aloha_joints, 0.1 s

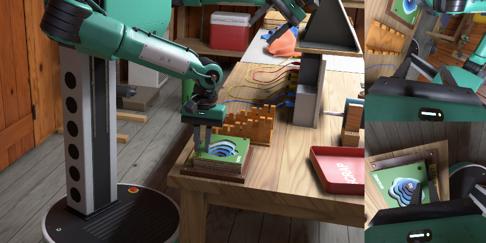R joints 95 41 -116 102 89 -67 -54, 579 -217 52, 1 0 -100, -91 -40 -1, 17. L joints 91 27 -77 78 -48 96 13, 580 47 335, -49 -49 -72, -52 -50 69, 70. Torso joints 606. Base. Camera 1295 -1232 612, -57 74 -37, 78 62 4
[1.595, 0.473, -1.336, 1.360, -0.837, 1.680, 0.229, 0.64, 1.663, 0.721, -2.020, 1.774, 1.549, -1.172, -0.943, 0.16, 0.606, 0.000, 0.000, 0.000]

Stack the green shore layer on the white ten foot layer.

[1.595, 0.473, -1.336, 1.360, -0.837, 1.680, 0.229, 0.64, 1.662, 0.720, -2.020, 1.772, 1.550, -1.172, -0.944, 0.29, 0.606, 0.000, 0.000, 0.000]
